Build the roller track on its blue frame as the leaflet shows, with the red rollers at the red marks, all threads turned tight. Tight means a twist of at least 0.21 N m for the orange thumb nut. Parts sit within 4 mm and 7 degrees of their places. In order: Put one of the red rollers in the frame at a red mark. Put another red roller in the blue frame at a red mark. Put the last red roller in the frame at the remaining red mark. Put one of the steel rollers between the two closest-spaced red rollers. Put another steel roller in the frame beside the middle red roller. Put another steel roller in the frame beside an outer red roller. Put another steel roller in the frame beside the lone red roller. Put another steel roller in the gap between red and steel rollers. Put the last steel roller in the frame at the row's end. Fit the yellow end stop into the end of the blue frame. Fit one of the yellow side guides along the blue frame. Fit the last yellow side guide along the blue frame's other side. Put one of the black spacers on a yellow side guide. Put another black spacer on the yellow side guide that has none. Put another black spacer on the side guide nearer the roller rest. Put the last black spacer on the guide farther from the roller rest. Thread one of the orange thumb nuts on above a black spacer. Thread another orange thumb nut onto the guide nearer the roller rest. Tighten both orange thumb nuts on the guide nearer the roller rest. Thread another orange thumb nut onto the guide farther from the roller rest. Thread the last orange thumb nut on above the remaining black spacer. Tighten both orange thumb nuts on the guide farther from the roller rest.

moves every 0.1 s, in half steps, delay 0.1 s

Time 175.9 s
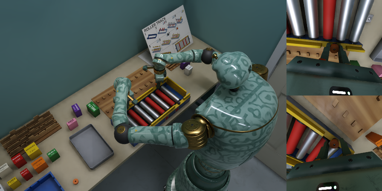C552 R528809509500600501484499599036e599755521 L477808462500600500415500447026e484755390

R500498500500394500500 L501498502502588499511
R500498500500394500500 L501498502502516499500
R500498500500394500500 L500500500500436500500
R502500499502394499500 L502500499500400500500
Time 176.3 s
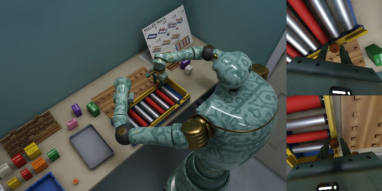C552 R528809509500600500413500550036e599749523 L477808462500600500401500487037e484757390

R502500499502396499500 L502498499500394500500
R500498500500394500500 L502498499501394502500
R500498500500394500500 L501500497500396500500
R502498499500396500500 L500498500500396500500e494478501
